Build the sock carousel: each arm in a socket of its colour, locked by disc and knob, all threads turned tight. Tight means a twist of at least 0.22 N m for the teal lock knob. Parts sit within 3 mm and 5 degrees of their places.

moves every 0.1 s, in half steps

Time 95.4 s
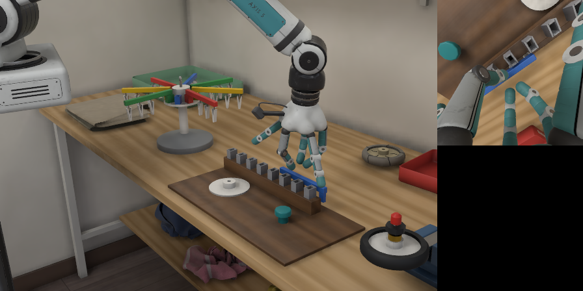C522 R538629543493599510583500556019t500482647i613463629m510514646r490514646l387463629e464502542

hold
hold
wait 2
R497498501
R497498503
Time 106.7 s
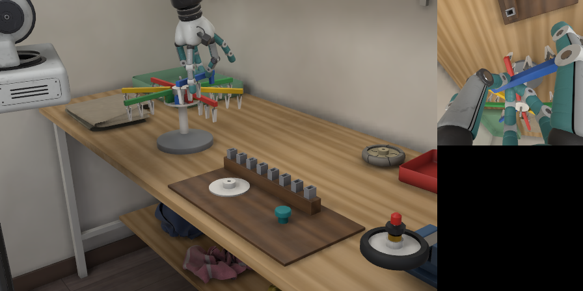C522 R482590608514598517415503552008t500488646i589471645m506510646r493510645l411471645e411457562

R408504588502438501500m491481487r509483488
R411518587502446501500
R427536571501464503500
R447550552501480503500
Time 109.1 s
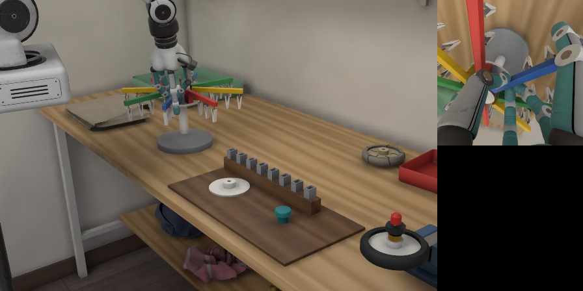C522 R462610628504597524402500519007t500488646i589471645m507509646r493509645l411471645e418463577

R499502497
hold
R499498497
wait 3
R499498496
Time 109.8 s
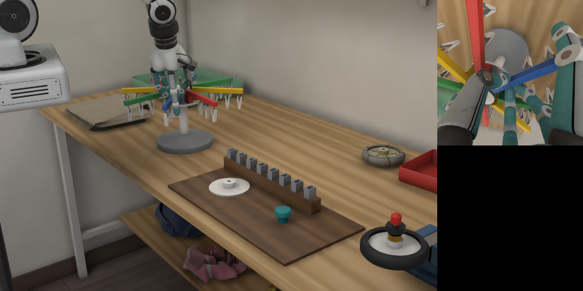C522 R462610627504597524402500519007t500488646i589471645m507509646r493509645l411471645e418463577

hold
Rm493480487r506482488
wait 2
R499500497t500517489m494487491r505488492
Rt500505497m499496498r501496498
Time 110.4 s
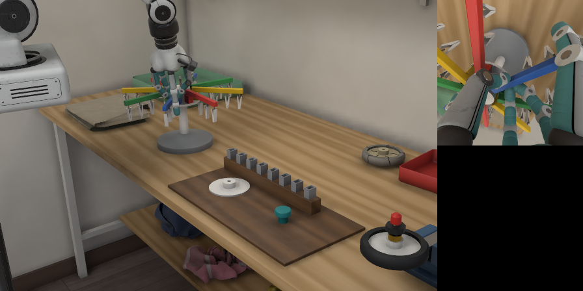C522 R462610627504597524402500519008t500488646i589471645m507509646r493509645l411471645e418463577

Rt500499500m501500500r499500500
R499498497
Rm501500500r499501500
R499494497t500500499m501501499
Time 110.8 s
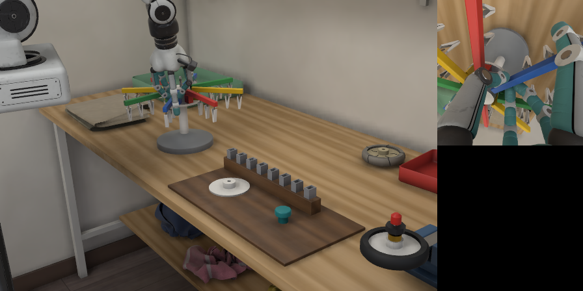C522 R462610627504597524402500519012t500485647i589471645m508511647r492511646l411471645e418463577

R499484497t500497499i502499499m502503499r498503499l498499499
R500472494500502500500t500492500i510497495m505507500r495507500l490497495
R506460483500508500500t500488500i516495491m507510501r493509501l484495491
R514458469497518501500t500488501i516495490m508510501r492510502l484495490
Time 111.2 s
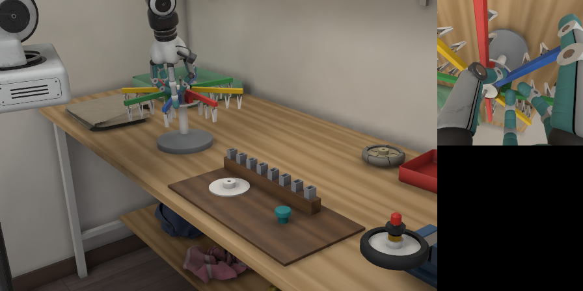C522 R463603625505597524403499523029t500476646i600468639m513518646r487518646l400468639e414460573

R528474446497538503500t500493500i512496491l486496490
R536494428494558504500i509497492m503504500l491497492
R540510422494570504500i507498494l494498495
R539520424494578506500l497499497
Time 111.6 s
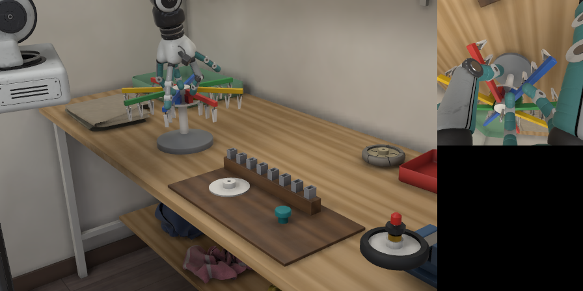C522 R471603610511598517423498563041t500471646i611464631m517523646r483523647l388464630e414459568

R536526428496580507500l498499498
R535528431496580507500
R534532433497580510500
R534532433499580510500
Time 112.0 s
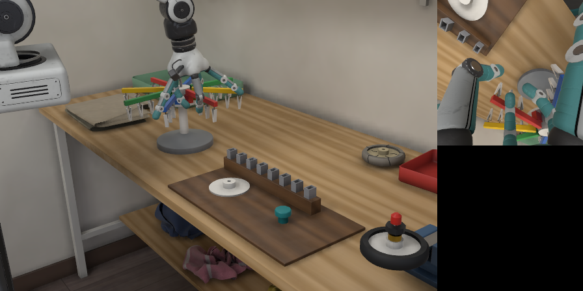C522 R479610596511599508473496596041t500471646i613464629m517523646r483523647l388463629e421462567

R534534433499580508500
R532536433502582507500
R535542431502580507500
R536546428504580508500
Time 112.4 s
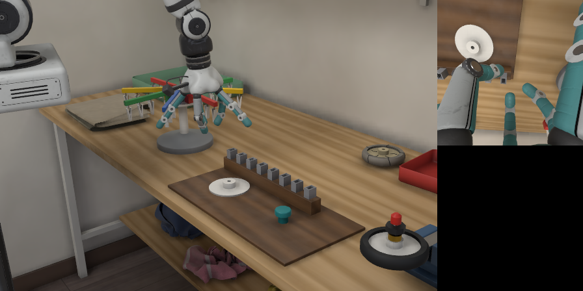C522 R487619581507600503533494594041t500471646i613464629m517523646r483523647l387463629e432467564

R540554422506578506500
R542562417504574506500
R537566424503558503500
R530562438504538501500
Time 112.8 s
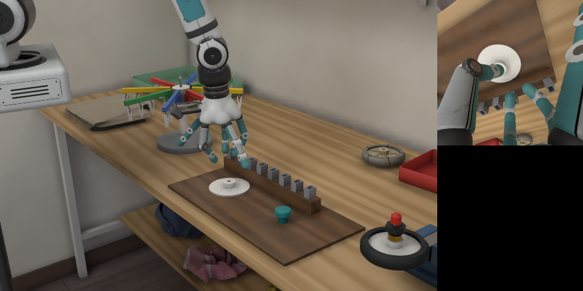C522 R496633564505600504574493567041t500471646i613464629m517523646r483523647l387463629e446477557

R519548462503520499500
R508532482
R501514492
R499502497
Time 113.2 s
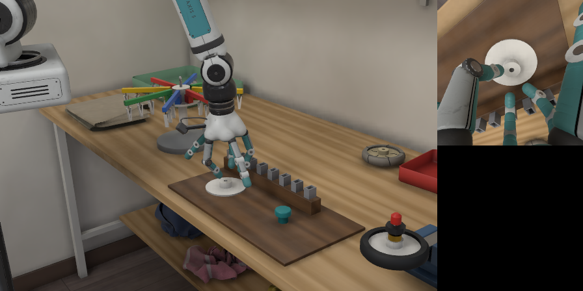C522 R498639560506600505578493562041t500471646i613464629m517523646r483523647l387463629e452484554

R498498499
hold
hold
R496492501499498502500
R491486501499496502500
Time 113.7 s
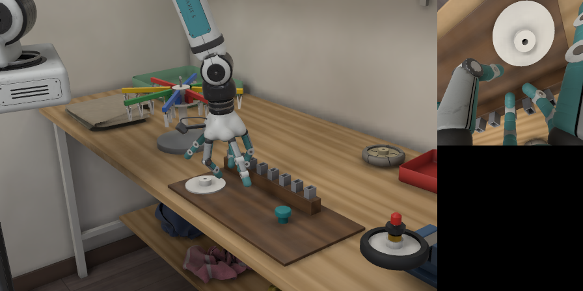C522 R498638561505600504577493563041t500471646i613464629m517523646r483523647l387463629e452483554

R477490507497492503500
R462498513496486505500
R452504518494482504500
R446506518494480504500
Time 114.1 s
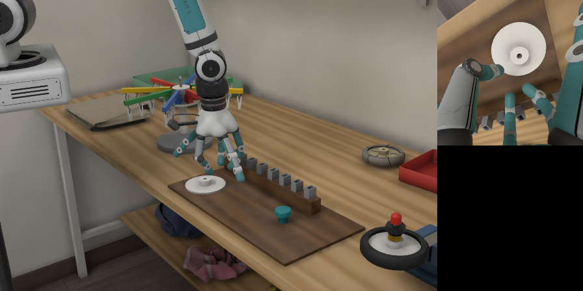C522 R490638563502600502571497570041t500471646i613464629m517523646r483523647l387463629e450481557

R456506513496488505500
R472504508
R487500502500498500500
R496498501
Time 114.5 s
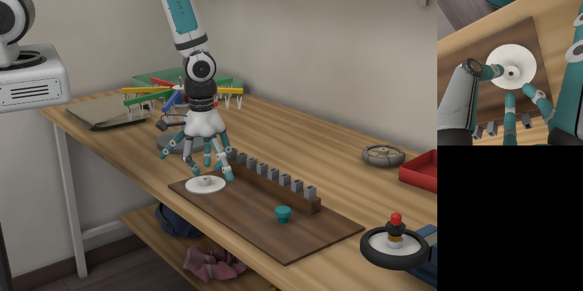C522 R484639565500600500567500574041t500471646i613464629m517523646r483523647l387463629e449481559

R500498500500500500500
hold
hold
R496510499
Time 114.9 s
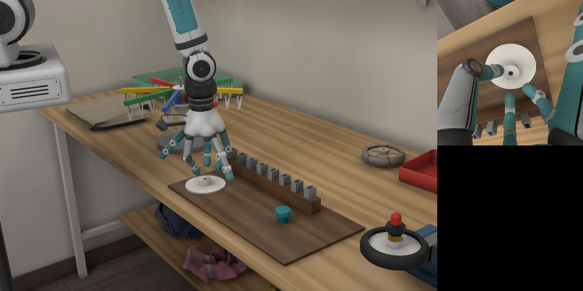C522 R484639566500600500567500574041t500471646i613464629m517523646r483523647l387463629e449481560

R494520500
R494524500
R498520499
R498518499
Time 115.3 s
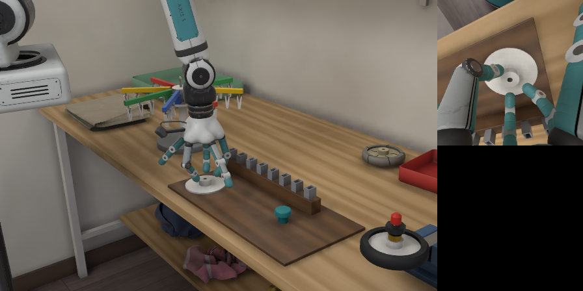C522 R483644566500600500567500574041t500471646i613464629m517523646r483523647l387463629e452484560

R498512499
R499506497
hold
hold
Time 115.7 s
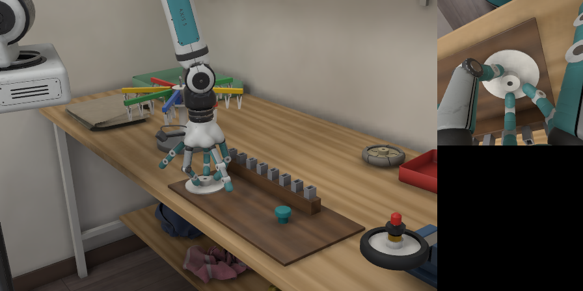C522 R483646566500600500567500574041t500471646i613464629m517523646r483523647l387463629e453486560

hold
Rt500503500m498498500r503496499
R498500499t500504500m497496500r504495499
Rt500504500
Rt500504500m497496500r503496500
Rt500504500m497496500r502497500
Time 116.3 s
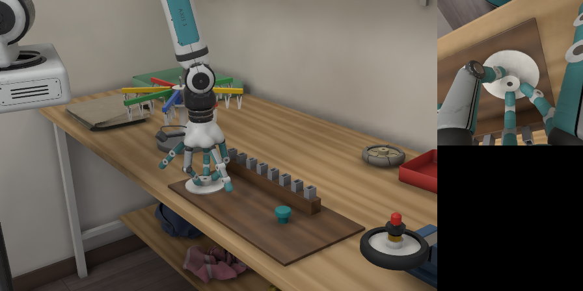C522 R483646566500600500567500574032t500476646i613464629m514520647r487519646l387463629e453486561

Rt500504500m497496500r503496500
Rt500504500m497496500r500501500
Rt500501500m499499500r501499500
Rt500509495i498500502m495493495r505493495l502501502
Rt500516491i494502505m491488492r510487492l506502505
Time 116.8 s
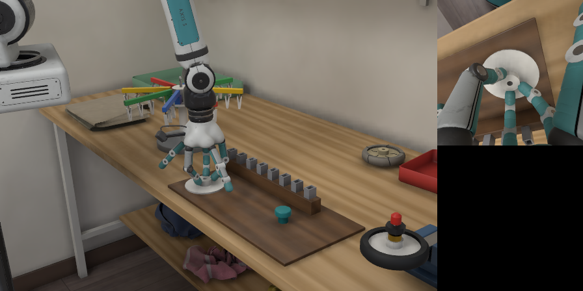C522 R483646566500600500567500574026t500479647i612464630m512517647r487517647l388463629e453486560

Rt500516490m491487491r510486491
R501500498t500516491i494502505l506502505
R501502498i494502505m491488492l506502505
Rt500515492i494502505l506502505
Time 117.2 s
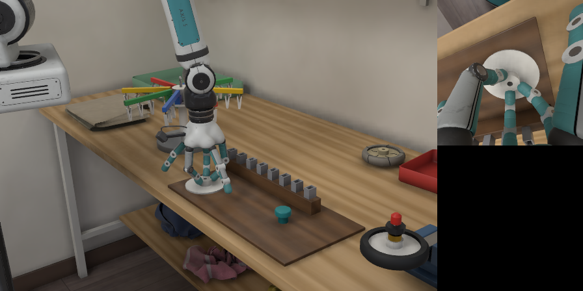C522 R483646566500600500567500574024t500480645i606466635m512516646r488516646l394466635e453486560

R498502499t500517490i494502504m489486491r510486491l506502504
Rt500519488i494502504m488485489r512484489l506502504
R498504499t500521487i495502503m487483488r513483488l506502504
Ri494502504l507502504
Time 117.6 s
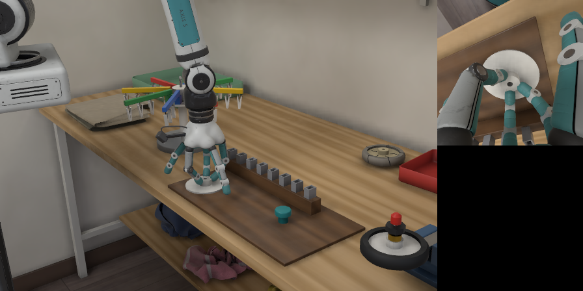C522 R483646566500600500567500574024t500480645i599468640m512516646r488516646l401468640e453486561

R498496499i494502503l507502504
R496484499l506502503
R492458504l505502503
R486428510i496501502
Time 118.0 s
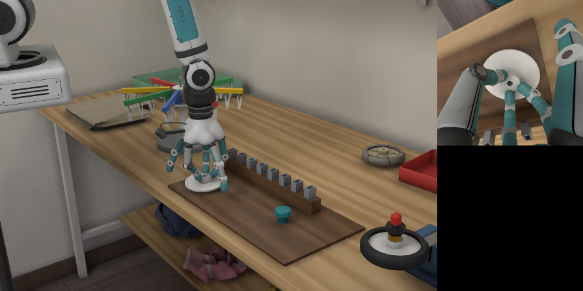C522 R483642566500600500567500574018t500483644i592470644m511513645r490513645l409470644e451483560

R474406521t500516490m489488491r510488491l503501501
R463396536t500513492i496501502m491492494r508492494
R457396549t500516490m489491492r510491493
R453400561t500518489i499500500m488489491r511489492
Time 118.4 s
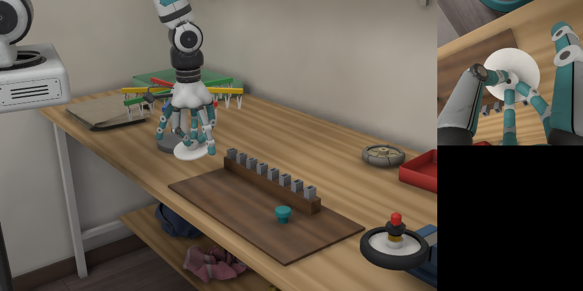C522 R476621574501600500567500574018t500482645i589471645m511513645r490512644l412471645e432467562

R454406569t500519488m487488490r512488491
R456412576
R458418585
R464422593
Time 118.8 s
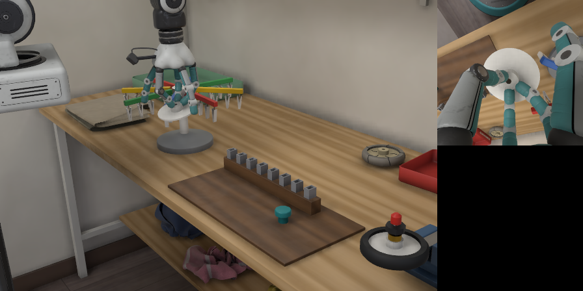C522 R466601591501600499567500574018t500482645i588471645m511513644r490512644l412471645e412457563

R470430600
R477438604
R487446611
R496456616
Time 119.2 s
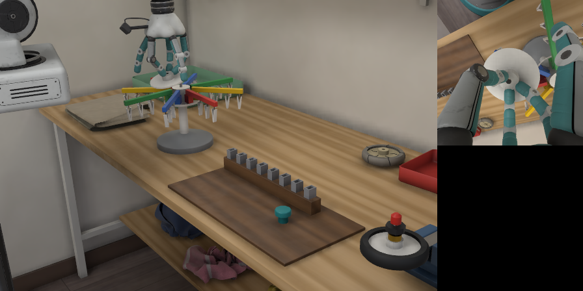C522 R461588614501600499567500574018t500482645i589471645m511513644r490512644l412471645e404455566

R504472619
R515492616
R521516599
R519540571m487489491r512489491
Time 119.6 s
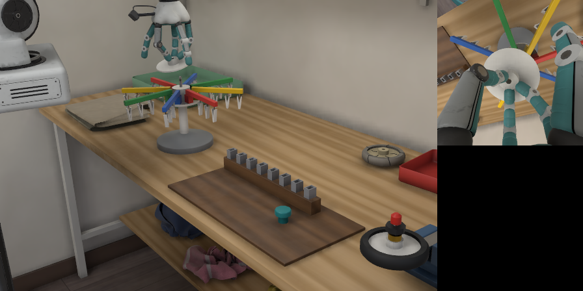C522 R464586639500600499567501574018t500482645i589471645m511513644r490512644l412471645e410461578

R514548540
R508542515
R502524501
R499508496
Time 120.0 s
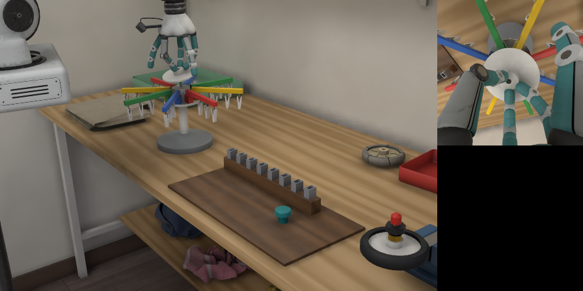C522 R466595645500600499567500574018t500482645i589471645m511513645r490513644l412471645e415466585

R499500497
hold
Rm486490490r513489491
R501498498497502501500
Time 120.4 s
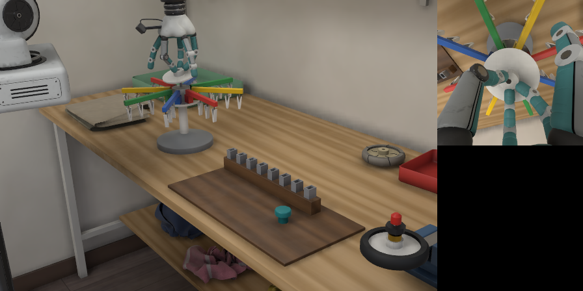C522 R466595645500600500567500574018t500482645i589471645m510513645r490513644l412471645e415466586

R501496498494502506500
R502496501488500511500
R506498502485498514500
R505498504482500515500
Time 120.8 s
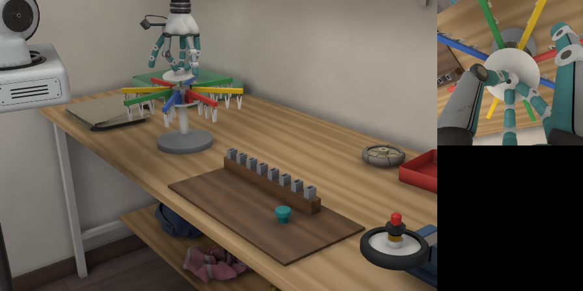C522 R467595645491599490566513574018t500482645i589471645m510513645r490513645l412471645e419469589

R505498504482500515500
R502500501488500511500
R501500498494500504500
hold
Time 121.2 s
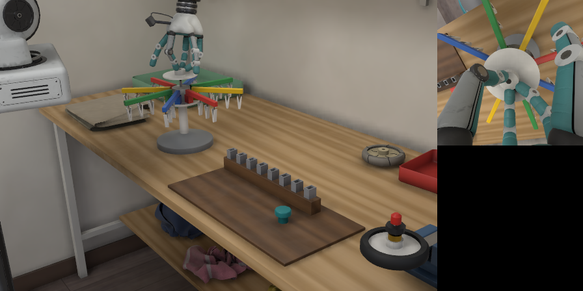C522 R467595646485597482565523572018t500482645i589471645m510513645r490513645l412471645e423474594

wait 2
R499498497
R499500496r514490491
R499504496
R499508496
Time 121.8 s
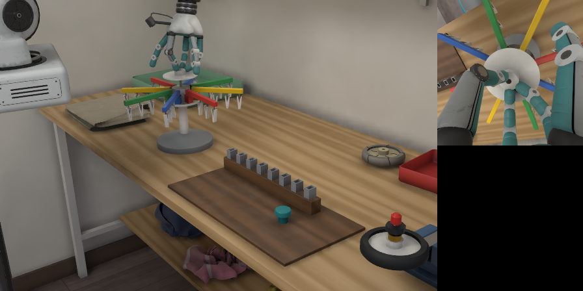C522 R467596645485597482565523572018t500482645i589471645m510513645r490513645l412471645e423474594

R499508497t500517489m487492492r512491492
R497508497t500516490r512492493
R497508497
R499510497
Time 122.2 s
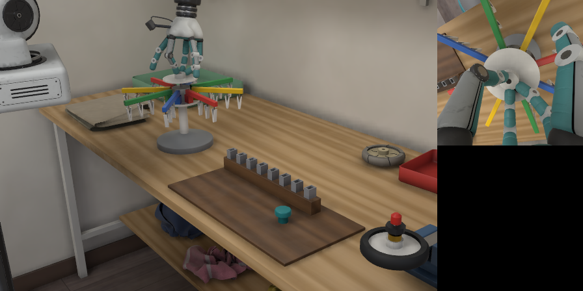C522 R467598645485597482565523572018t500482645i589471645m510513645r490513645l412471645e423475594

R499510497
R499508497
R499508497
R499508497
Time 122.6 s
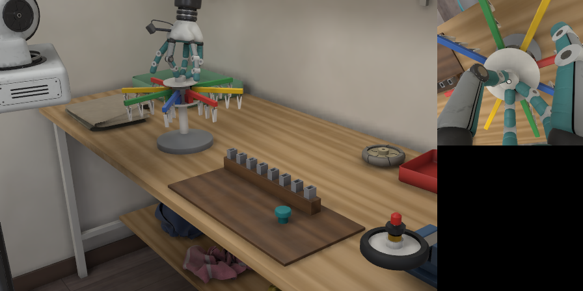C522 R467601645485597482565523572018t500482645i589471645m510513645r490513645l412471645e424476595

R499508497
R499508497
R499508497
R499508497
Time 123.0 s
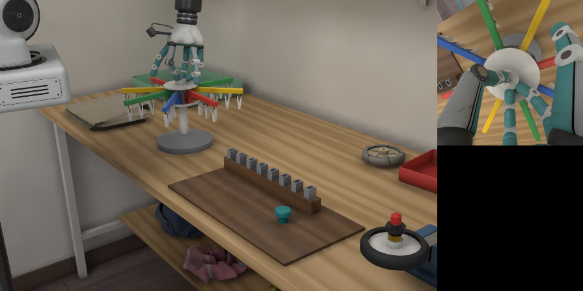C522 R467603645485597482565523572018t500482645i589471645m510513645r490513645l412471645e425477596

hold
hold
hold
R499500497t500508495m493496496r507496496
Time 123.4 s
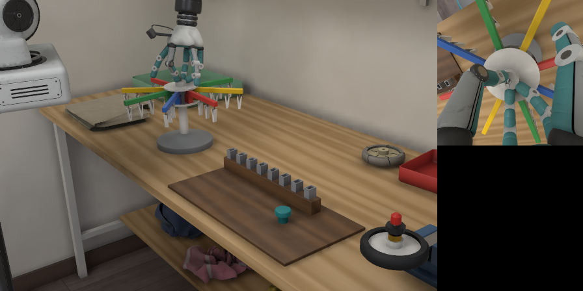C522 R467604645485597482565523572018t500482645i589471645m510513645r490513645l412471645e425478596

Rt500499500m500499500r500499500
Rm500501500r500501500
R499498497t500499500m500501500r500501500
Rt500499500m500502500r500502500
R499494496t500498500i502499499m501502500r499502500l498499499
R499482496t500494500i503499499m503505500r497506500l497499499
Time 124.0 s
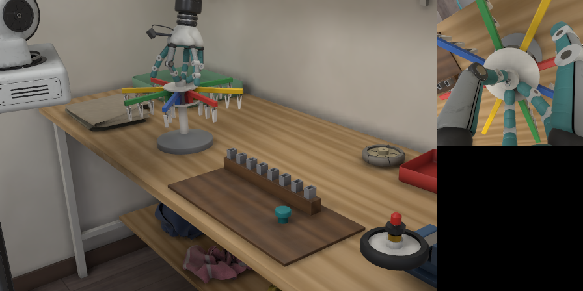C522 R467603645485597482565523572022t500480645i589471645m512515645r488515645l411471645e425477596

R500468494t500490501i512496493m506509501r494509501l487496493
R507460477502498501500i513496492l484495491
R519460454502494501500t500494501i515495490r496506501l485495490
R534474421503488499500t500497501i511497492m502503501l488496491
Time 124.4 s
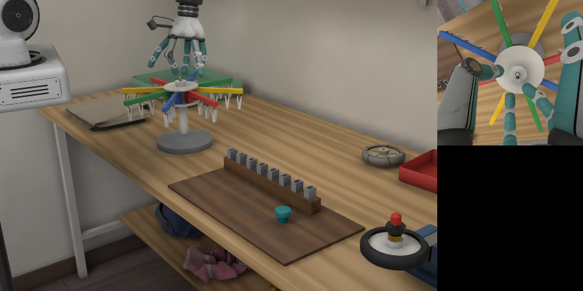C522 R469596641485597483564523574042t500471646i601467638m517523646r483523646l397466637e423473591

R545490395503482499500i508497494l491497493
R551502382503476497500i506498495
R553512381504472495500l497499497
R551518380506468496500i504499497
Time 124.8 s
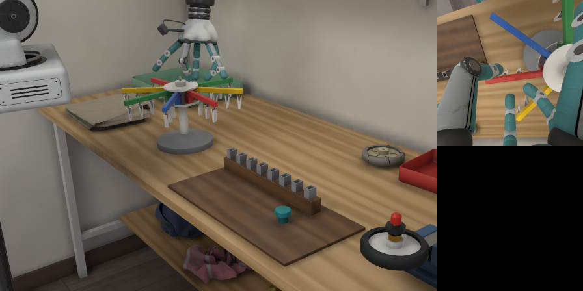C522 R480596617490598484551519584045t500469646i610464631m518524647r482524646l389464631e425468580

R551522380506466496500l498499498
R551526380506466496500l498499498
R551530380505464497500l496499496
R551532382505464497500l498499498
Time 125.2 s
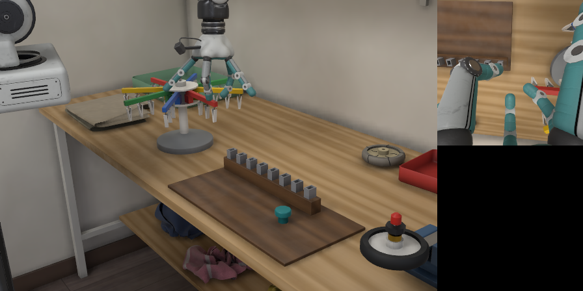C522 R492602591496599487528514595045t500469646i613463629m518524647r482525646l389464631e430467569

R551534382508464496500l498499498
R551536382507464498500l497499497
R551538382507464498500l499500499
R552540384507466498500
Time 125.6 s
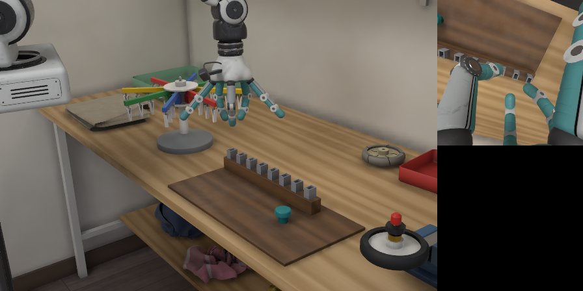C522 R503610566499600493501507600045t500469646i613463629m518524647r482525646l388463630e438470558

R551542386506468500500l499500499
R550546386504470499500
R550548386504472499500
R549550388504474499500
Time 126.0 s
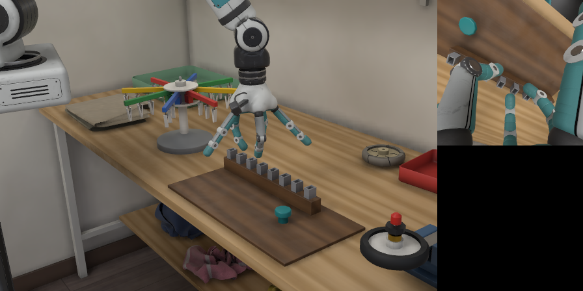C522 R515620541500600498478502598045t500469646i613463629m518524647r482525646l389464631e449480545

R548552391504478499500
R544554403503484499500
R537552419500488500500
R521542448500494500500
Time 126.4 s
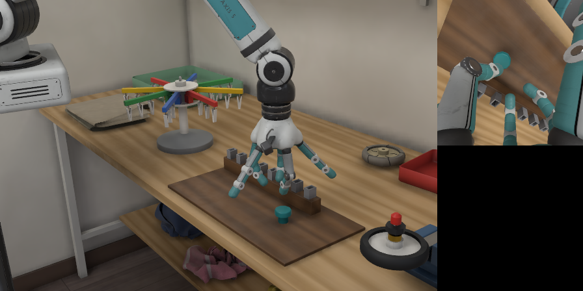C522 R524632520499600500465499594045t500469646i613463629m518524647r482525646l389464631e458494533

R511528472
R503514490
hold
hold
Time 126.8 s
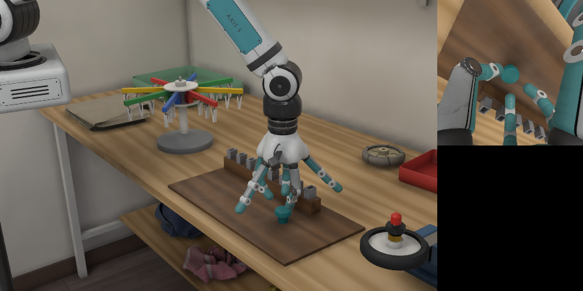C522 R526637516500600500464499593045t500469646i613463629m518524647r482525646l389464631e460498531

hold
hold
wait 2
R497496503
hold
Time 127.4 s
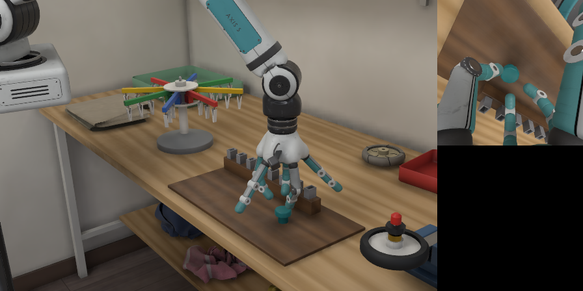C522 R526637516500600500464500593045t500469646i613463629m518524647r482525646l389464631e460497531

R499498502
hold
hold
R498508499
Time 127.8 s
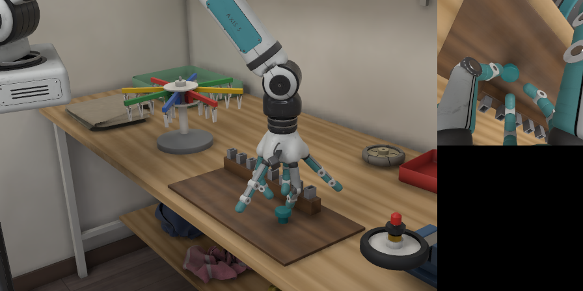C522 R526637516500600500464500593045t500469646i613463629m518524647r482525646l389464631e460498531

R498520499
R498524499
R498520499
R498516499
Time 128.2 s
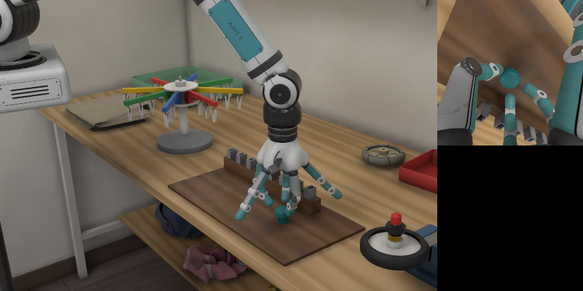C522 R526641516500600500464500593045t500469646i613463629m518524647r482525646l389464631e462501531

R498512499
hold
hold
hold
R497500501t500503500m498497500r502498500l498499498
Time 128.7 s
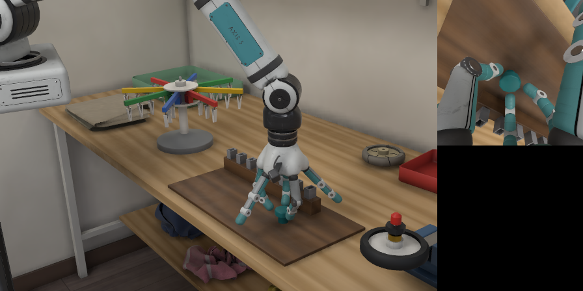C522 R526643516500600500465500593045t500469646i613463629m518524647r482525646l389464631e462502530

R497502501t500504500m497496500r502497500
Rt500504500m497496500r502497500
R500500500t500504500m497496500r502496500l499500499
R500500500t500504500m497496500r502496500
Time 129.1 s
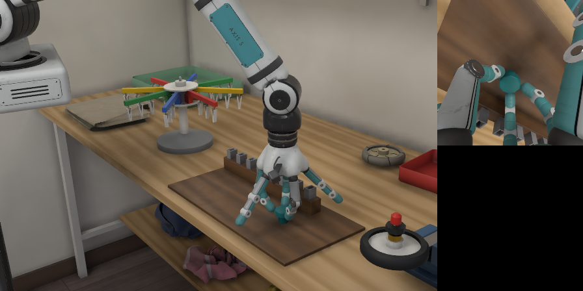C522 R526644516500600500465500593036t500474646i613463629m515520647r484522646l387463629e462503530

R498500499t500504500m497496500r503497500
R498500499t500504500m496496500r503497500
Rt500501500m499499499r501500500
R497502501t500509495i499500501m494493495r505493496l500500499
